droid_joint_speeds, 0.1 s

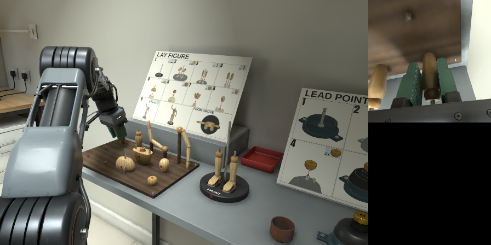R joints -50 45 68 -18 55 57, 494 438 43, 34 1 -94, -3 100 0, 24. Torso joints 328. Base. Camera -28 -338 387, 72 63 -31, 67 -75 3

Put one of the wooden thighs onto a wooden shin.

[0.01, -0.13, -0.11, 0.05, 0.22, -0.10, 1.00, 0.000, 0.000, 0.000, 0.00]
